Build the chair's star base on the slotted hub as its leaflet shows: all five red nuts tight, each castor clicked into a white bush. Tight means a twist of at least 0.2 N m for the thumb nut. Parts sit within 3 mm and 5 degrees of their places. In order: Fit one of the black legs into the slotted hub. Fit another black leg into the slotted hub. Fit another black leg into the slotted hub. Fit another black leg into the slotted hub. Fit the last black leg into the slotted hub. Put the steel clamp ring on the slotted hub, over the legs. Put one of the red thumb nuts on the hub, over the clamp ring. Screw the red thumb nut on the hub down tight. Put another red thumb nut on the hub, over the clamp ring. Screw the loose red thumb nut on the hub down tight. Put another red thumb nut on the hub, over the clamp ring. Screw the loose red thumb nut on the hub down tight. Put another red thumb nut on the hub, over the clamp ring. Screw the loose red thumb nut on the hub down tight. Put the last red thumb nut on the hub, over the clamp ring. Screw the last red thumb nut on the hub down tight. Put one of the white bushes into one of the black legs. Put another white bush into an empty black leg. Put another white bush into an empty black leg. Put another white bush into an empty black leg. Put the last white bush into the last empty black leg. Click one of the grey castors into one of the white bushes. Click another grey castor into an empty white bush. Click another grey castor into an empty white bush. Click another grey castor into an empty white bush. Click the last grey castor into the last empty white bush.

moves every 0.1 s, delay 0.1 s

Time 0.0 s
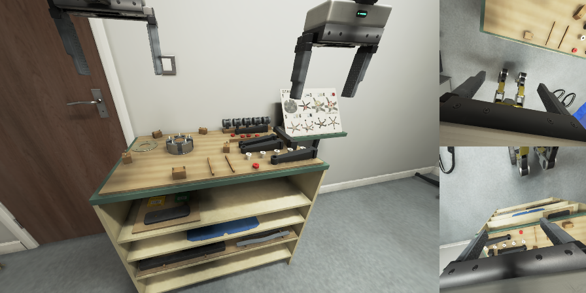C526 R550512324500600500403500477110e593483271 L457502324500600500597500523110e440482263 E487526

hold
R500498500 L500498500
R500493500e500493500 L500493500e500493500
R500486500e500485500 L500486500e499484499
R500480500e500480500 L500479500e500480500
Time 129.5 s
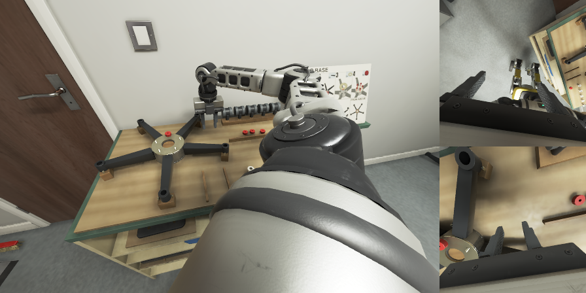C541 R500596384500600500593500537039e562535344 L419497209500600500550500587110e439477149 E440542

R555512513500450500500
R554512513500451500500
R552512513500452500500e518489488
R550511513500454500500
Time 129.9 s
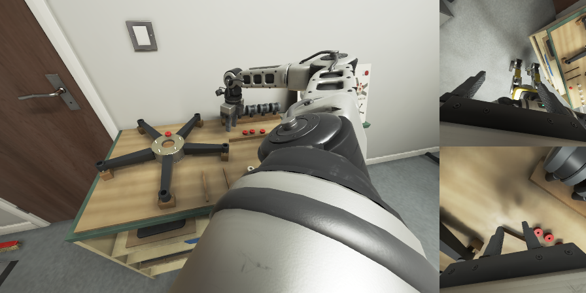C541 R521601389500600500551500586039e570529340 L419497209500600500550500587110e439477149 E440542

R547510512500457500500
R537508509500466499500
R525505506501476500500
R513502503501487500500
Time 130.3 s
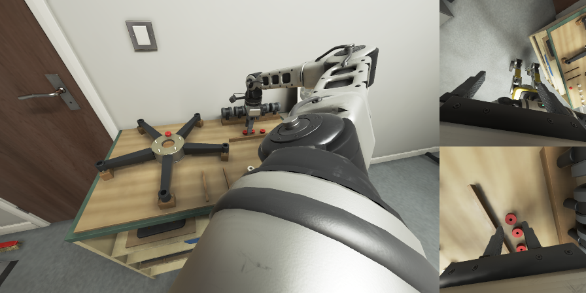C541 R542606394500600500487500599039e576525335 L419497209500600500550500587110e439477149 E440542

hold
hold
hold
hold
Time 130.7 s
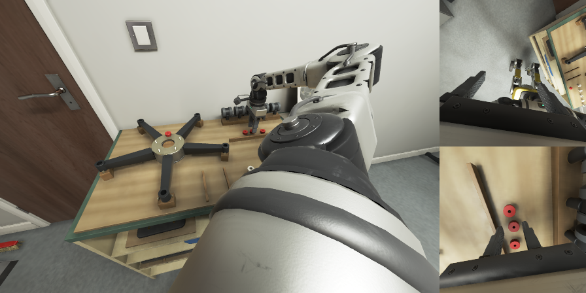C541 R544606395500600501480499598039e576525335 L419497209500600500550500587110e439477149 E440542

R501501501499500500500
R503503502
R503506502
R501508501
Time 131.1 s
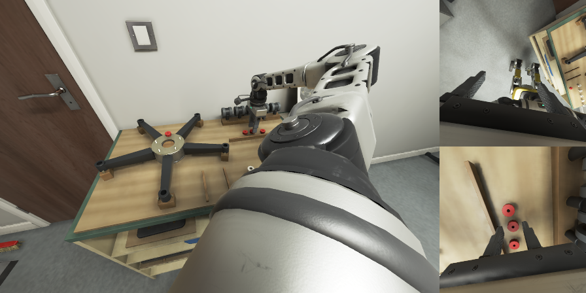C541 R545607395500600500480500598039e575526336 L419497209500600500550500587110e439477149 E440542

R500510500
R500510500
R501507500
R500504500
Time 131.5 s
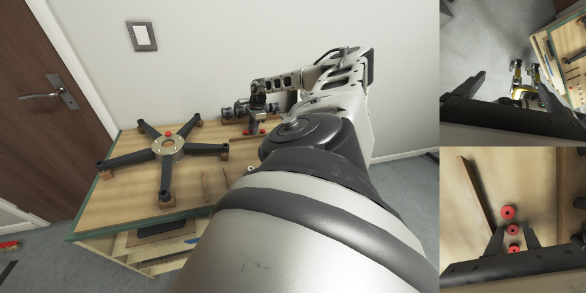C541 R545611395500600500480500598039e574527336 L419497209500600500550500587110e439477149 E440542

R500502500
R500501500
hold
R500500500500500500461
